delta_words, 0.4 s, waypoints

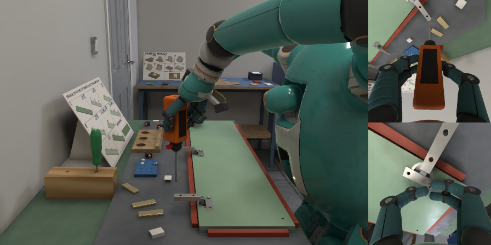R 64 416 1458, -2 100 2, -54 -2 84, 2, tips 0 -10 129, 12 10 131, -12 7 129. L -16 209 721, -41 84 36, -66 0 -75, 35, tips 0 26 145, 12 -26 146, -12 -26 146. Base. Camera 461, 0 27 96, 100 -1 0

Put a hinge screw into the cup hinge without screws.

R away 1 tipaway 0 open 13t500494500i500506500m500508501 L right 1 up 1 close 15t500469487i500528489m500526490 B499500500
